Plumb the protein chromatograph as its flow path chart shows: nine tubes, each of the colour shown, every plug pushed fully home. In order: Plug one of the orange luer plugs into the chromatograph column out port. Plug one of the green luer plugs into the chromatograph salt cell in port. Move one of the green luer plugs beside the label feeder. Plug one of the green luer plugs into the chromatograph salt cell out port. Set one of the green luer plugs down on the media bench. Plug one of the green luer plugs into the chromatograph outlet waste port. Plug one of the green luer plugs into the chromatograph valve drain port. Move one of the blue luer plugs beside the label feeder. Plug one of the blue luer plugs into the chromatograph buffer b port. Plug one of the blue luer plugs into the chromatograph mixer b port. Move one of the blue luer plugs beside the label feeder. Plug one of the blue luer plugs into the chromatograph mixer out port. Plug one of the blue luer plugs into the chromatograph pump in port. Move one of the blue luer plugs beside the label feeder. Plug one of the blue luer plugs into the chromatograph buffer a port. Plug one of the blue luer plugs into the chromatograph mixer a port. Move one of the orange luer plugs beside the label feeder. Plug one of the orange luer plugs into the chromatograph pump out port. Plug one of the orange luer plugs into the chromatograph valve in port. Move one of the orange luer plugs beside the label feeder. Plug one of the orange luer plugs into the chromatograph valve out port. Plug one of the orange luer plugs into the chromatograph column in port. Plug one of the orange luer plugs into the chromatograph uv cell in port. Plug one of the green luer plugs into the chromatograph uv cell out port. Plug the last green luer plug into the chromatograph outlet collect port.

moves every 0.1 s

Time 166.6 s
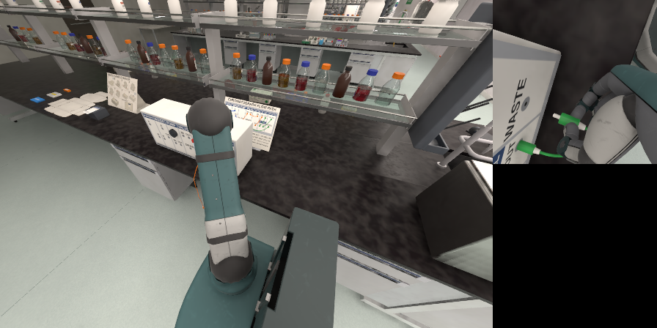C545 R464672411455546577544586474001t518535606i518556608m507545563e481547332 E434546

Rt501509495i502490493m500501499
Rt501507497i502491495
hold
hold
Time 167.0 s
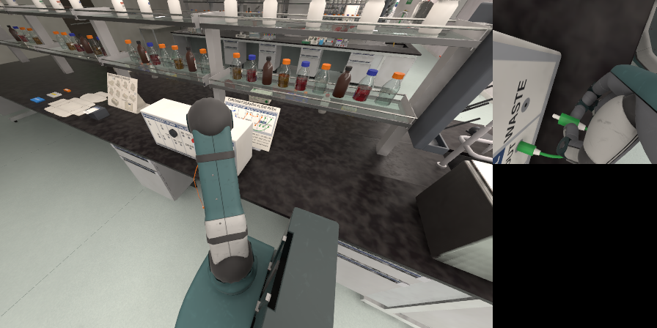C545 R464672411455546577544586474001t518534606i519556608m506546562e481547332 E434546

hold
hold
hold
hold
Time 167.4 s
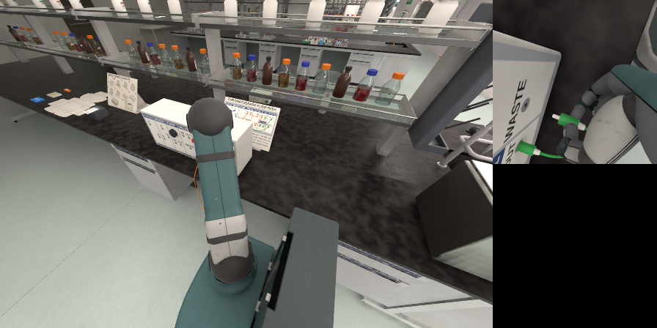C545 R464672411455546577544586474001t518534606i519556608m506546562e482547332 E434546

hold
hold
hold
hold
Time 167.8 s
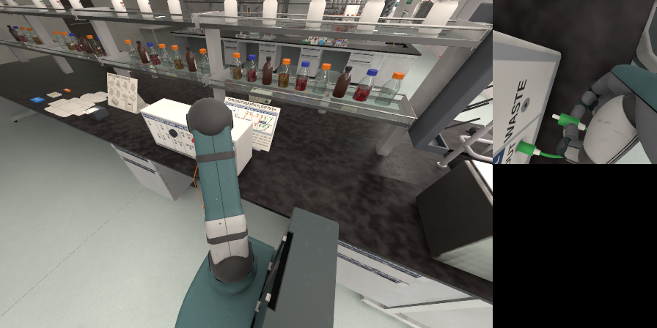C545 R464672411455546577544586474001t518534606i519556608m506546562e482547332 E434546

hold
hold
hold
hold
